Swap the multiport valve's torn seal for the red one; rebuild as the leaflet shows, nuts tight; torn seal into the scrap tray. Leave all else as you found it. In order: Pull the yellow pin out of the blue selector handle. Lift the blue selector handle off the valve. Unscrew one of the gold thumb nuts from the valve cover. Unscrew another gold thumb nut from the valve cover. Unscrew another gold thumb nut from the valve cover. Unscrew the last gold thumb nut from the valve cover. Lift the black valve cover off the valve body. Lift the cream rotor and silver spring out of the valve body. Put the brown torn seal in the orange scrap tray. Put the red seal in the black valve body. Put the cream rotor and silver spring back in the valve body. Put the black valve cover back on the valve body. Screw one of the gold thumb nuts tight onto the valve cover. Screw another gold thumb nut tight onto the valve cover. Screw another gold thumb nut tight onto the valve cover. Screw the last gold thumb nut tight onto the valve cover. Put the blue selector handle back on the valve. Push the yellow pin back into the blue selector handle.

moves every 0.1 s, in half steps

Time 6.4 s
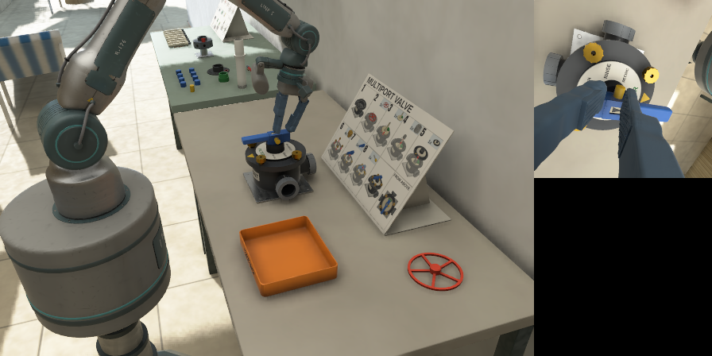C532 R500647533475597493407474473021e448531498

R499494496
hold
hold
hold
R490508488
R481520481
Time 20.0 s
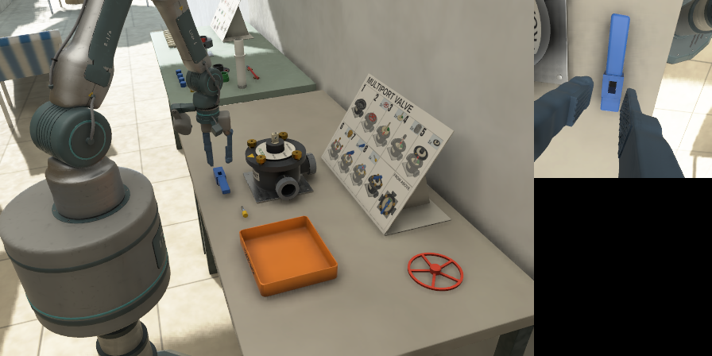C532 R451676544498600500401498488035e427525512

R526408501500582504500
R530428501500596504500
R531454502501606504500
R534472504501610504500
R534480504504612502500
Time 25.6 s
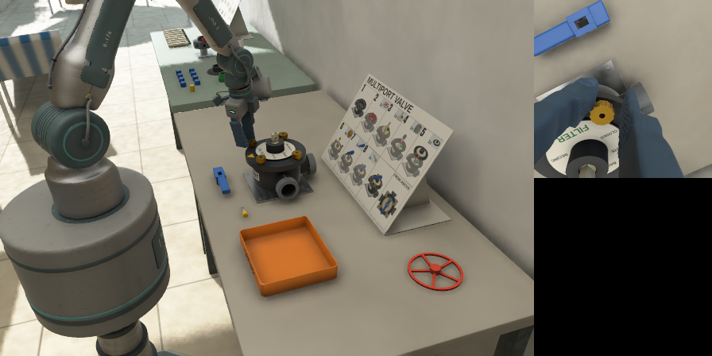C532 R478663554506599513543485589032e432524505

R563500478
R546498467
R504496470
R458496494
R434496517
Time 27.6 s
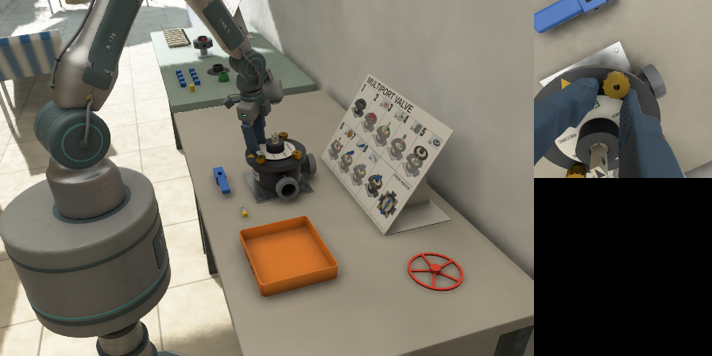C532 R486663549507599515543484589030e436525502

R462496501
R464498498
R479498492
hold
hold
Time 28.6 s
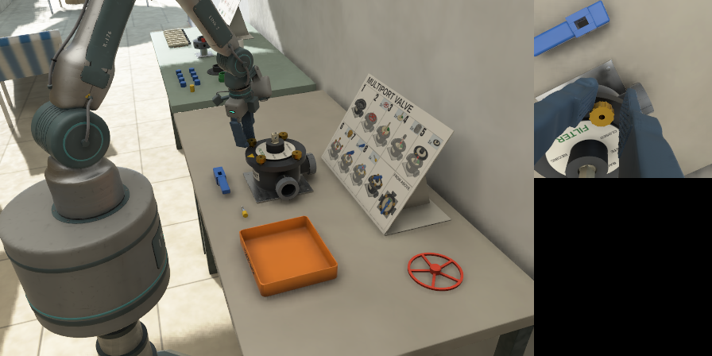C532 R478663555506599514543485589031e432524505

R531500489497500502500
R523498480485500506500
R506498483475498512469
R496496488480498509500
R496496493
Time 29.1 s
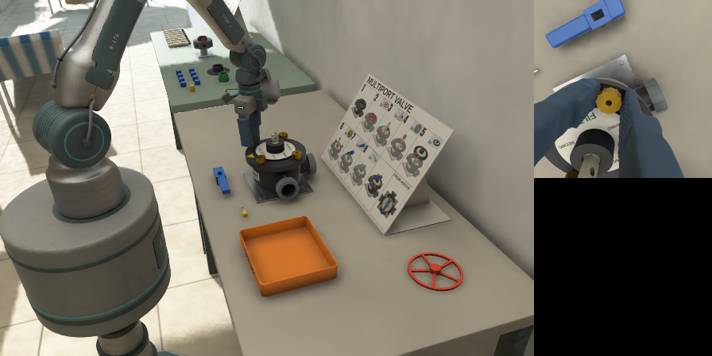C532 R481664551499600499543501590026e436528508

hold
hold
hold
R500494500500492500500
R496494500500452500500
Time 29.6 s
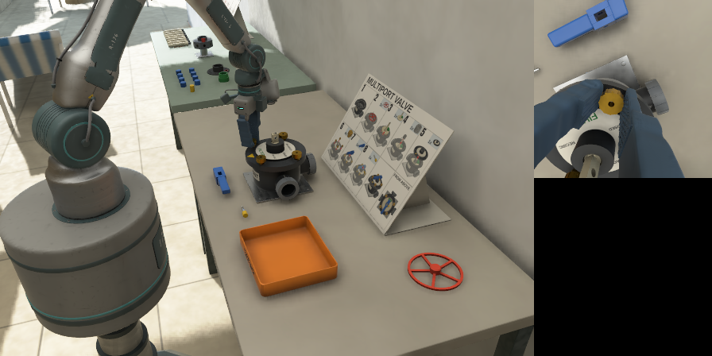C532 R481664551500600500537500593025e436528508

R490494502500406500500
R487494500500384500500
R488494499500380500500
R488494497500380500500
R489494494500378500500
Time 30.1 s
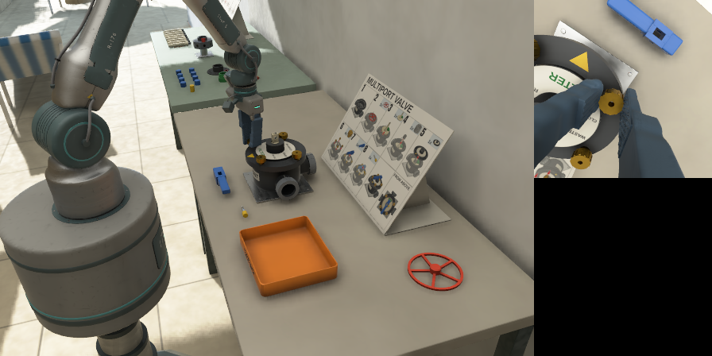C532 R478664550500600500438500578025e434527507

R493494493500378500500
R494494491500380500500
R496494490500380500500
R499494490500378500500
R501494490500378500500
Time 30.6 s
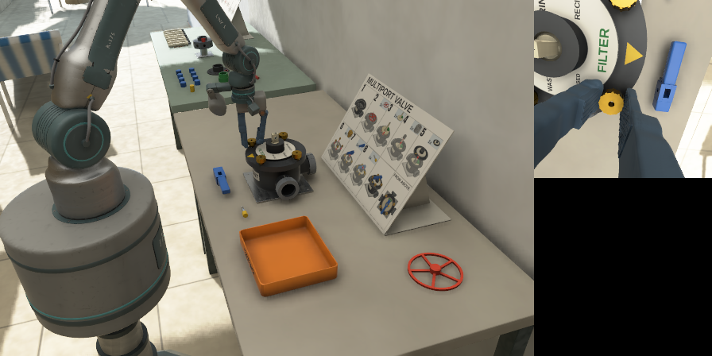C532 R477663547500600500401500490025e433525506

R503494492500378500500
R504494493500380500500
R506494494500380500500
R507494496500378500500
R508494497500378500500
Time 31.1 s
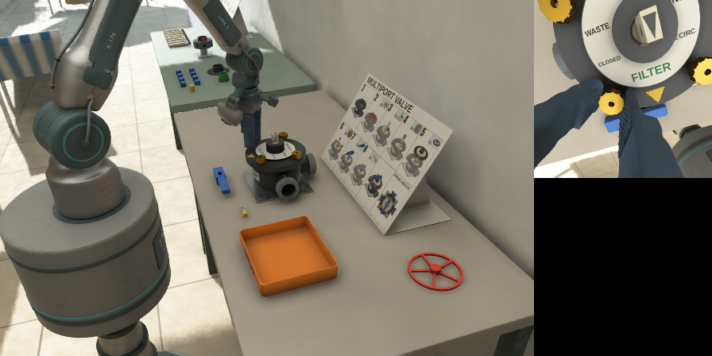C532 R479663545499600500465500406025e435525504

R509494501499380498500
R506494503500388498500
R502490502500428500500
R498488501500472500500
hold
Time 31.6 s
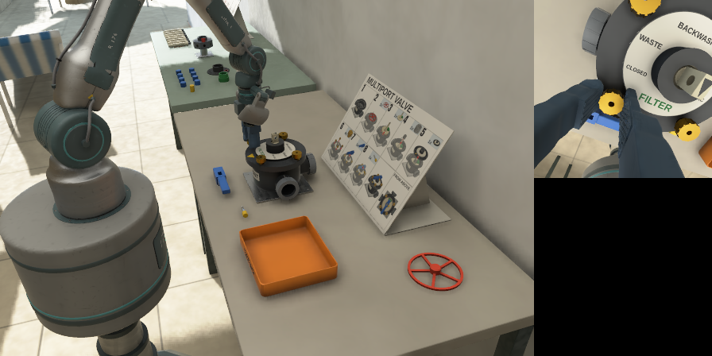C532 R482663545500600499540499408025e435526505

hold
R497496497
hold
R497496497500500500500
hold
R499498497
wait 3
R499498497500500500510
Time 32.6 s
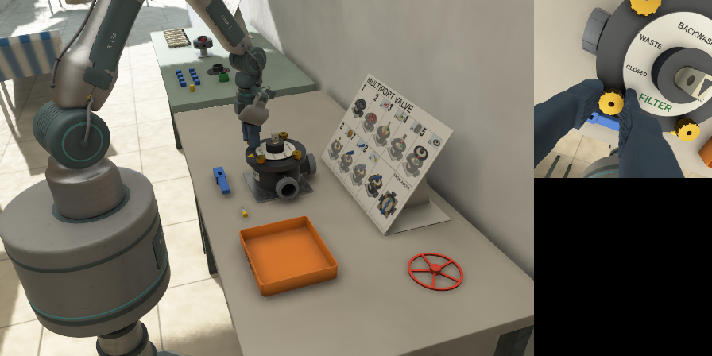C532 R482663545500600499540499408025e436526505

R499498497500500500507
hold
hold
hold
R493494497501528498500
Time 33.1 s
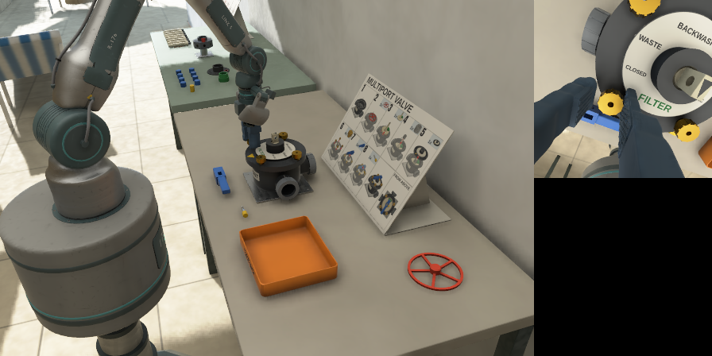C532 R482664545500600499538499407032e436526505

R487488494501570498500
R483488494502598501500
R484494497502606500500
R486498500500608500500
R485498506500608500500
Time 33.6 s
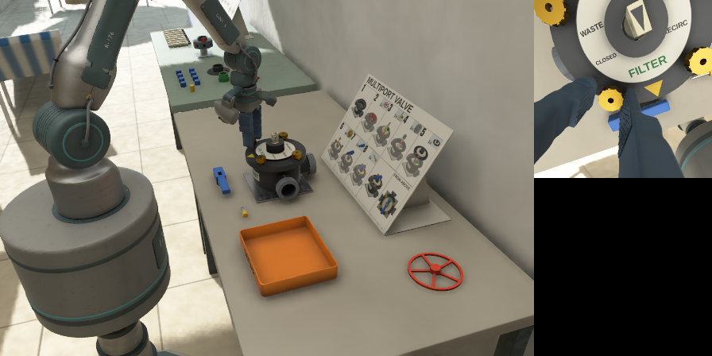C532 R479662545500600500458500409032e434525504

R485498507500606500500
R489498508500606500500
R493498510500608500500
R495500511500608500500
R497500509502606501500
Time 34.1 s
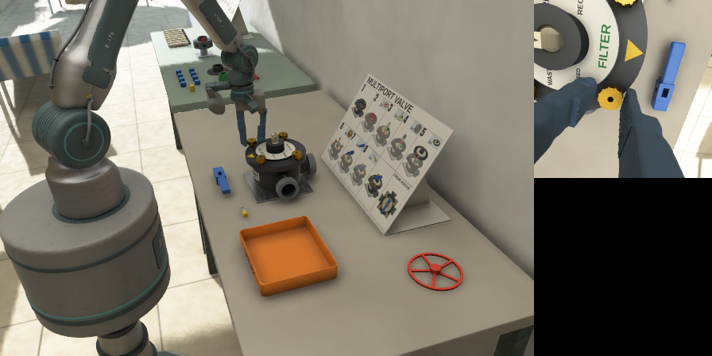C532 R476663548500600499400500496032e433525506

R499498510502606498500
R503498510500608498500
R505498511500608500500
R509498509502608499500
R509498506502606499500
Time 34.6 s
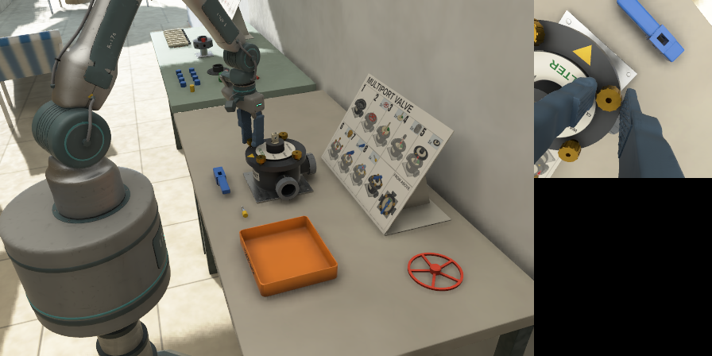C532 R478663551500600500443500582032e433526507

R510498504501606498500
R512498502500608500500
R511498497500608500500
R511500495500606498468
R508498495502578498500
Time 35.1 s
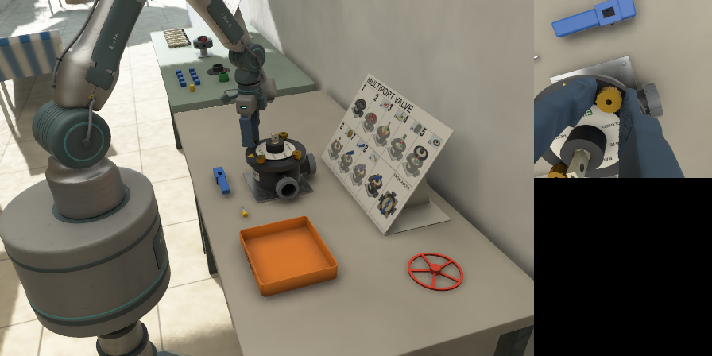C532 R481663551500600499536501593031e435528508

R500498494502536499500
R494496496500478500500
R492496502500422500500
R487496501500390500500
R486494499500380500500
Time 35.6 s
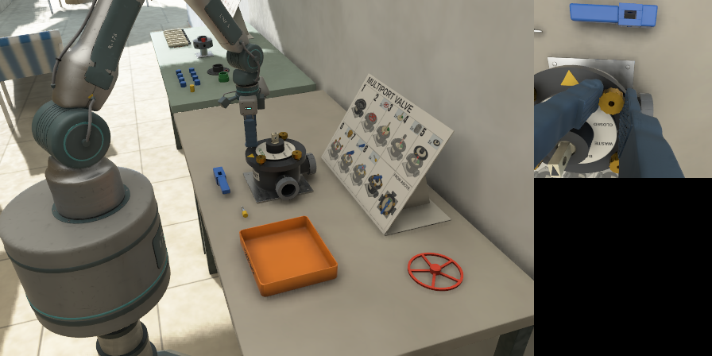C532 R479663551500600500486500599025e435527508

R486496496500378500500
R487496493500378500500
R488496492500378500500
R491496489500378500500
R494496489501380502500
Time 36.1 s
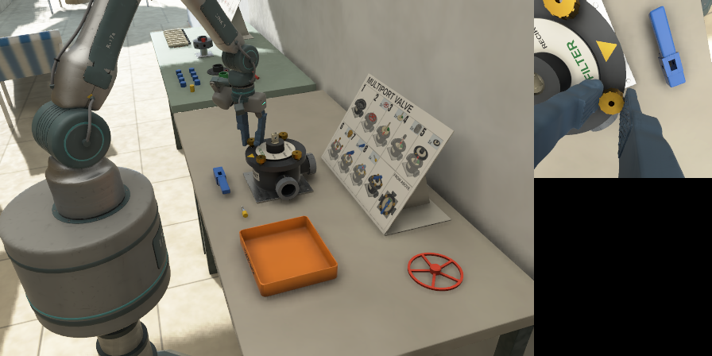C532 R477663549500600500405500531025e433526507

R497496488501380502500
R500496488500378500500
R502496488500378500500
R504496491500380500500
R506496492500380500500
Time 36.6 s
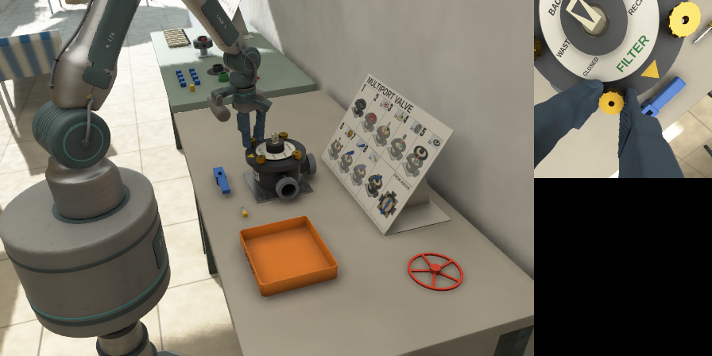C532 R478663545500600500430499429025e434525505

R508496493500378500500
R509496495500378500500
R510496498502378499500
R510496500502380500500
R506494502500410500500
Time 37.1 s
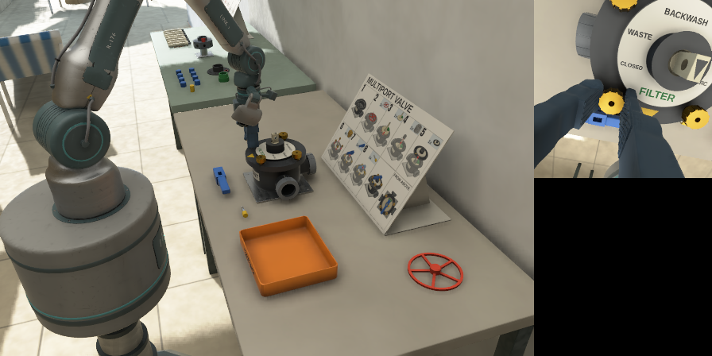C532 R481663545500600500530500405025e435526504

R502490500500458500500
R498490499
hold
hold
R496496498
R498486499
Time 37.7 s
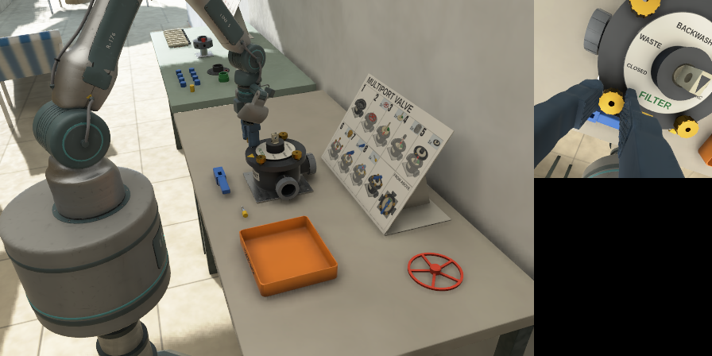C532 R481662545500600500540500408025e435525504

R498472499
R500456496500504500500
R507444490500512500500
R522440479500536500500
R538446468500562500500
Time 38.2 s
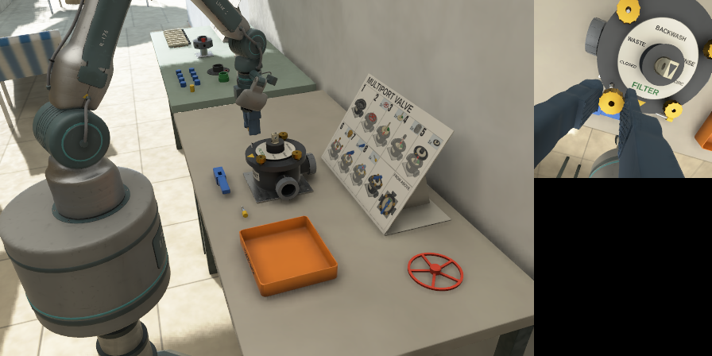C532 R483651543500600500528500404025e431521499

R554466457500584500500
R564486449500598500500
R565502444500604500500
R565508444500606498500
R563518446499606498500
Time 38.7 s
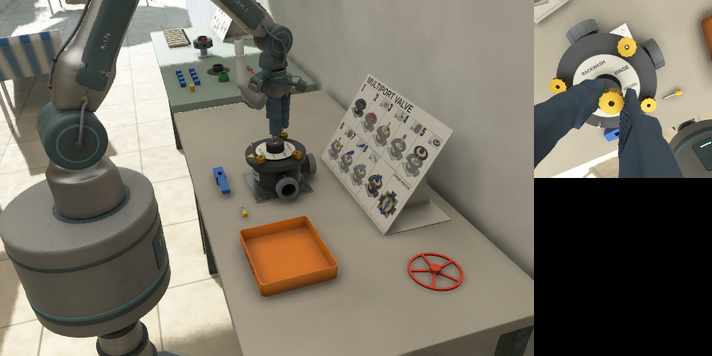C532 R500648531499600500442500418025e438523493

R565526447499606498500
R565534446499606499500
R564538446499604497500
R562550448501600498500
R556562452500592498500
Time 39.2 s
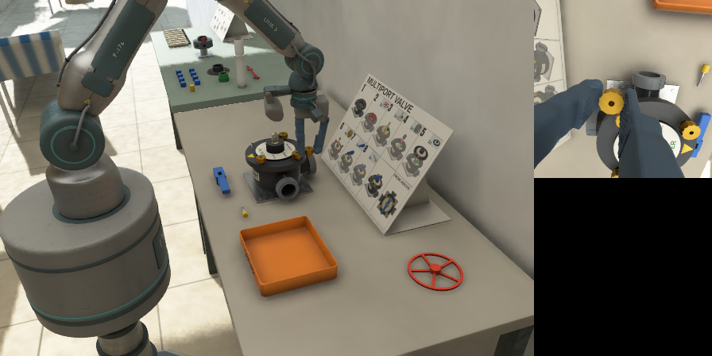C532 R518658517499600500400499502025e452531490

R553574457500586498500
R549578460500580498500
R545578460499576498500
R542574464499572498500
R533562471500558497500
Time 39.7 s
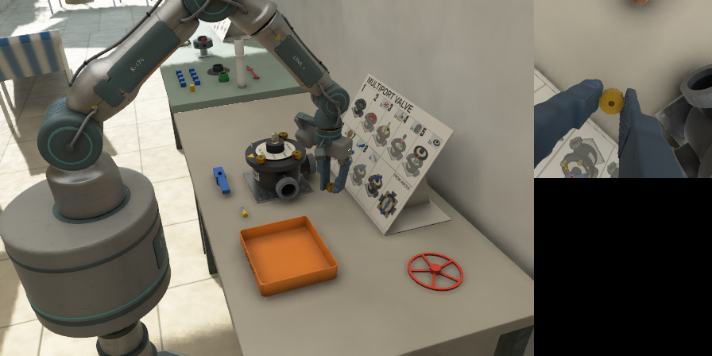C532 R532679506499600500428499570025e468547487

R523550481500540497500
R511540491500520497500
R502534497
R498522499
R498512499500500500510
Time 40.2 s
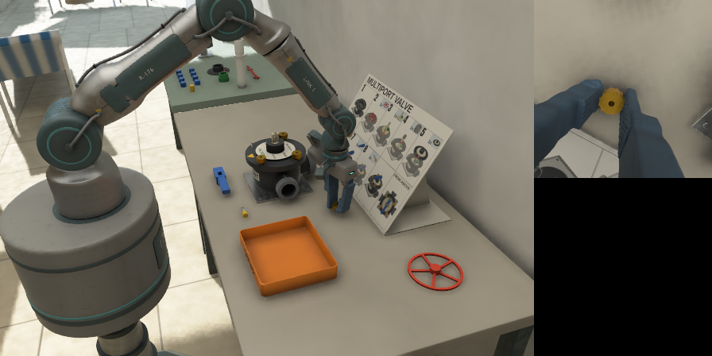C532 R535691503500600500442500582025e474555487

hold
hold
hold
hold
hold
R496486502
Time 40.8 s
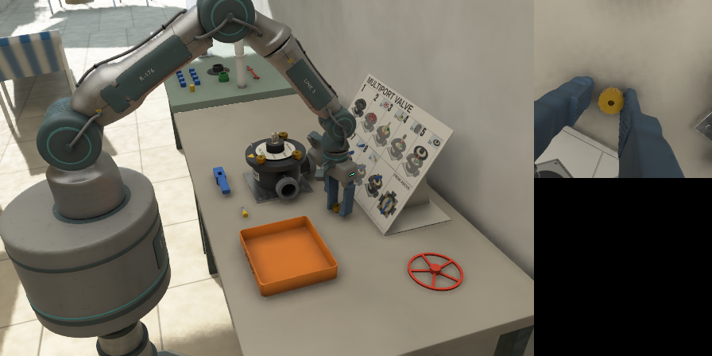C532 R535691503500600500443500582035e475555487

R494472505500502500500
R491456509501510498500
R488444514503524500500
R479434525503548502500
R470430536505570503500
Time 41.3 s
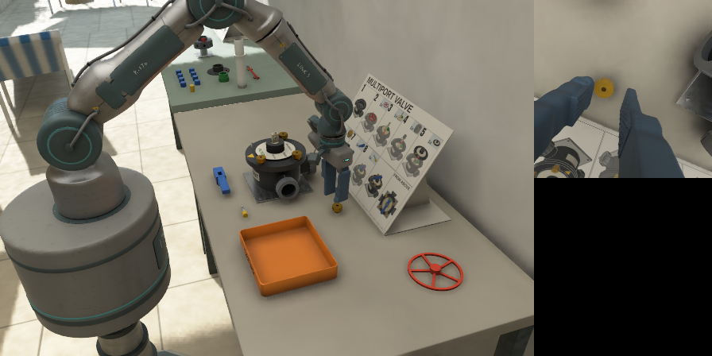C532 R533681506500600501454499589035e469547487

R463424545508586501500
R462420550510596501500
R460420551510600499500
R461426551510602497500
R461446550510602497500
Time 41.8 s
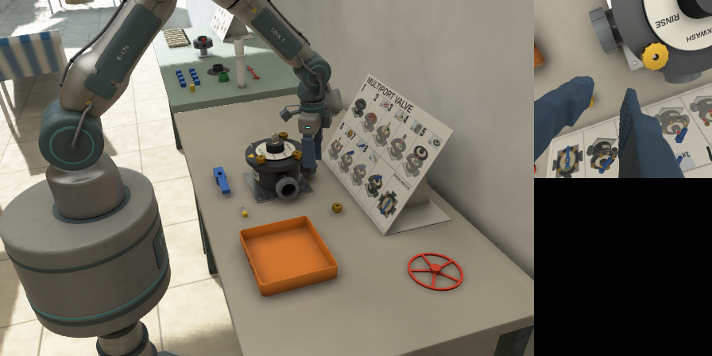C532 R523660520505600508544490589035e453532489

R463472548507598496500
R470498539506582495500
R477514528504560495500
R487526513504534498500
R494532504
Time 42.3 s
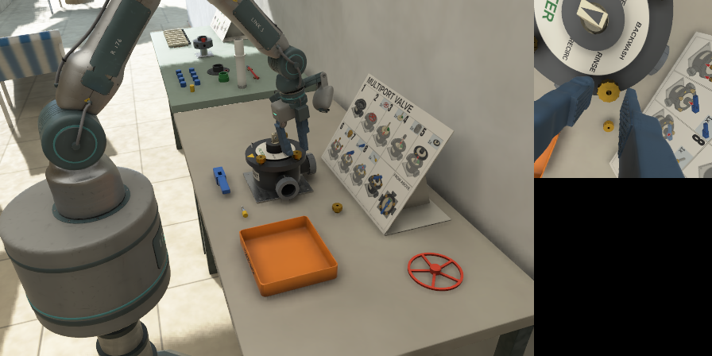C532 R516659529514599507588485545035e447529494

R496522499500502500500
hold
R497496497500500500500
R497496497
hold
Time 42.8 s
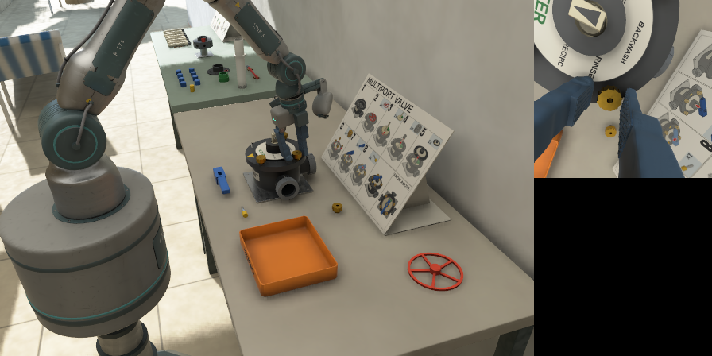C532 R516663529514599506589484542035e448530495

hold
R497498497500500500494
R495500496500500500465
hold
hold
R498498499
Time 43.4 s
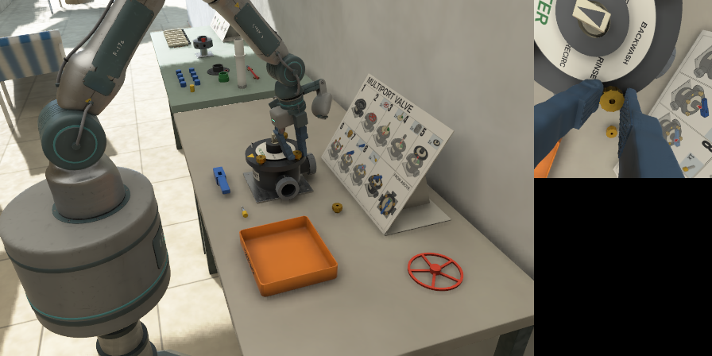C532 R515663529514599506589484542025e448530495

R498498499500494500500
R495498502500458500500
R491498507500418500500
R489498508500398500500
R486498504500392500500
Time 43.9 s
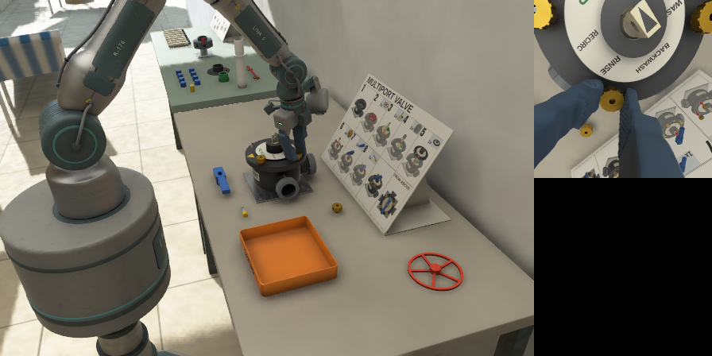C532 R514663530509599513558484580025e449530494

R484498503500388500500
R484498500498384501500
R482498497498382501500
R484498495500380500500
R487498494500406500510
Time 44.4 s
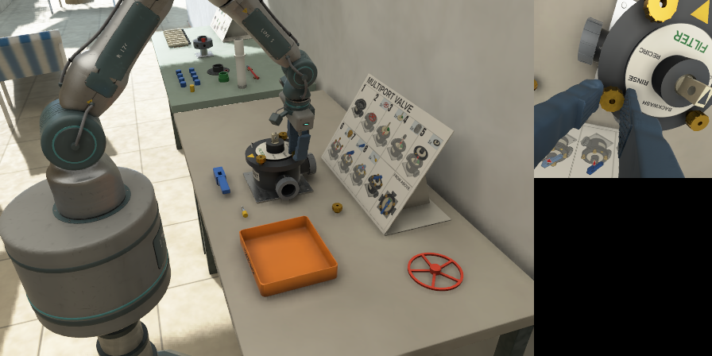C532 R510663531493599514457485589025e453533493

R491498494500454500504
hold
hold
R494498491
R483498475
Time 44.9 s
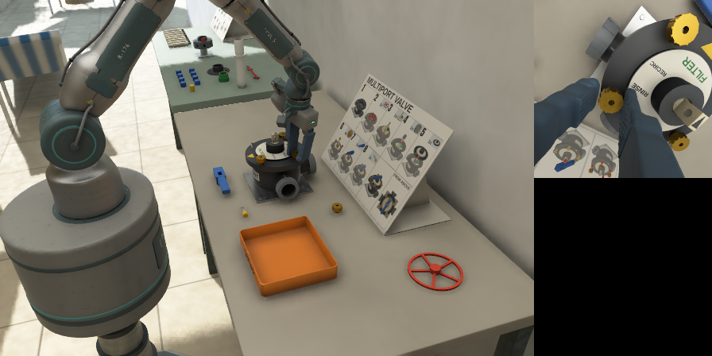C532 R509663530491599512440485579029e453533493

R475498476500500500500
R475498498
R497498527
R531498547
R549498539
